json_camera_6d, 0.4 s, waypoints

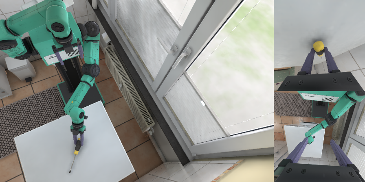R -298 -148 770, -14 39 91, 87 -39 31, 80. L -377 339 1089, -11 90 42, 97 18 -13, 33. Camera 2043, 14 -40 -91
{"right": {"position": [-0.298, -0.148, 0.770], "rotation": [-0.472, -0.833, 0.287, 0.870, -0.387, 0.305], "gripper": 0.080}, "left": {"position": [-0.377, 0.339, 1.089], "rotation": [0.192, -0.398, 0.897, 0.975, 0.183, -0.128], "gripper": 0.033}}

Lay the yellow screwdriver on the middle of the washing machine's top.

{"right": {"position": [-0.298, -0.148, 0.770], "rotation": [-0.472, -0.833, 0.288, 0.870, -0.387, 0.305], "gripper": 0.080}, "left": {"position": [-0.379, 0.339, 1.091], "rotation": [0.189, -0.396, 0.899, 0.975, 0.187, -0.122], "gripper": 0.000}}
